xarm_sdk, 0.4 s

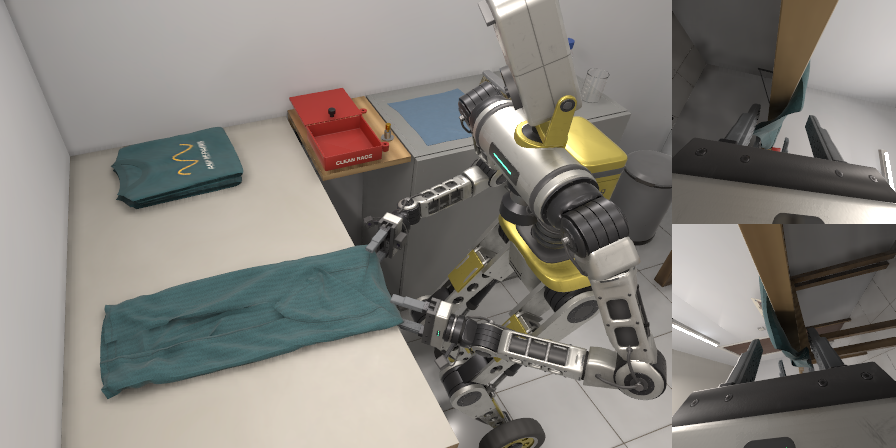R 359 -91 780, 74 67 0, 0 0 -100, 64. L 354 80 781, 79 -61 0, 0 0 100, 64. Base. Camera 673 777 1748, -18 -71 -68, -97 26 -1
right.set_servo_cartesian([358.6, -91.4, 780.3, -90.0, 0.0, -47.7])
right.set_gripper_position(491)
left.set_servo_cartesian([354.3, 80.2, 780.9, 90.0, -0.2, 52.1])
left.set_gripper_position(496)
base.move(0.0, 0.0, 0.0)

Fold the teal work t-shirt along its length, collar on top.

right.set_servo_cartesian([352.0, -92.0, 779.8, -90.0, 0.0, -47.7])
left.set_servo_cartesian([346.0, 79.4, 780.8, 90.0, -0.2, 52.1])
base.move(-0.1, 0.0, 0.0)
